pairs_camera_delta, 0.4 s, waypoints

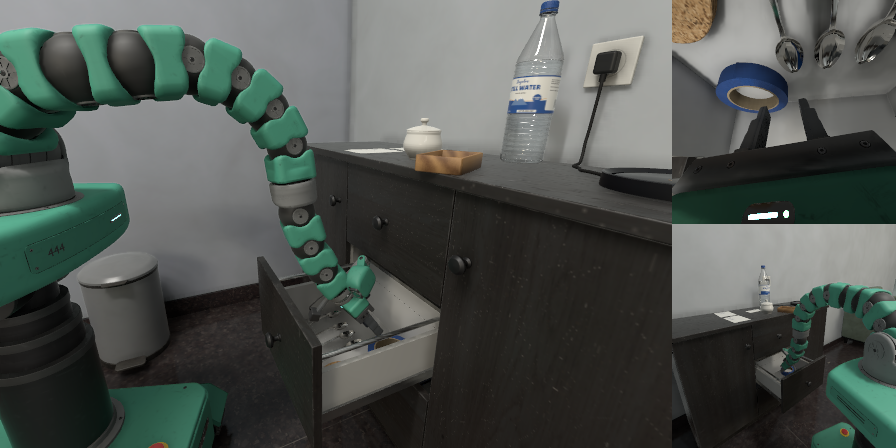R 90 254 797, 56 73 39, -43 -15 89, 41. Camera 550, 1 -95 -31

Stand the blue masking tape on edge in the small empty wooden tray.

position x=+20 y=+37 z=+13 rotation rx=+0.2 ry=+0.0 rz=-0.4
